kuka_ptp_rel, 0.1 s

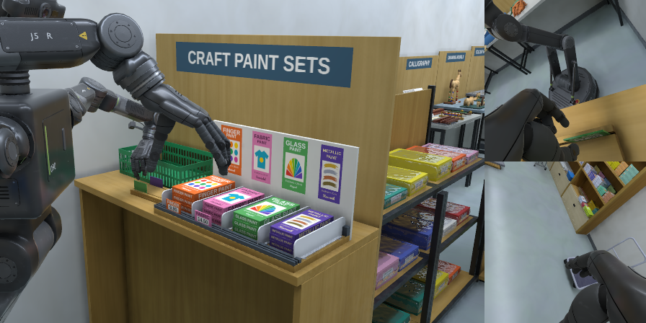R joints 4 122 18 119 106 -61 40, 381 -325 405, 0 0 -100, 100 0 0, 96, tips 15 -12 123, 21 106 124, 4 106 125, -13 107 122, -28 104 102. L joints 30 94 -63 58 124 -96 -160, 160 674 89, 4 6 -100, 46 89 8, 15, tips 15 -26 124, 15 -68 126, 6 -43 74, -10 -40 66, -21 -39 60. Torso joints 380. Base. Camera 415 -1066 613, 8 96 -26, 100 -7 2

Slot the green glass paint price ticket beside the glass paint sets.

L: PTP_REL {A1 -0.02, A2 -0.25, A3 0.01, A4 -0.27, A5 -0.39, A6 -0.02, A7 -0.28}
L: GRIP(15.4)
